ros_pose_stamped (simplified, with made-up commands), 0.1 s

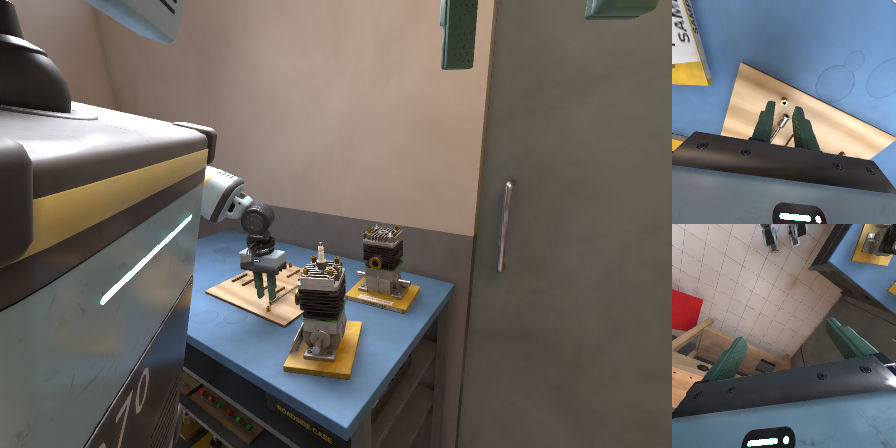R 358 -75 534, 0 0 -100, 0 100 0, 110. L 145 539 63, -1 0 -100, -86 51 1, 25. Base. Camera 236 -255 489, 12 95 -30, 99 -14 -4
right_pose: {position: {x: 0.3577, y: -0.0748, z: 0.5335}, orientation: {x: 0.000, y: -1.000, z: 0.000, w: 0.000}}
right_gripper: {position: 0.1100}
left_pose: {position: {x: 0.1447, y: 0.5391, z: 0.0633}, orientation: {x: 0.497, y: -0.868, z: -0.004, w: 0.002}}
left_gripper: {position: 0.0251}
base: {forward: 0.0000, left: 0.0000, turn_left: 0.000}

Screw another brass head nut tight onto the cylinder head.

right_pose: {position: {x: 0.3578, y: -0.0747, z: 0.5334}, orientation: {x: 0.000, y: -1.000, z: 0.000, w: 0.000}}
left_pose: {position: {x: 0.1453, y: 0.5404, z: 0.0573}, orientation: {x: 0.489, y: -0.872, z: -0.004, w: 0.002}}
base: {forward: 0.0000, left: 0.0001, turn_left: 0.000}
